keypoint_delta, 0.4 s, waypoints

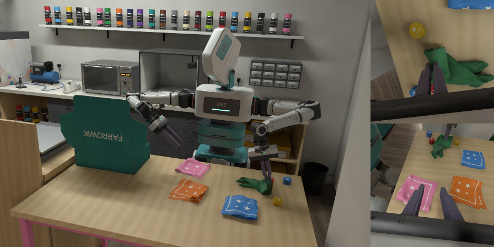R -13 583 1425, 74 65 -19, -26 1 -97, 41. L 418 682 1249, 28 96 -7, -93 29 23, 6. Base. Camera 747, 1 32 95, 100 -4 0

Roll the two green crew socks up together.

R500500500 L457504522547484481535479481 B500500500
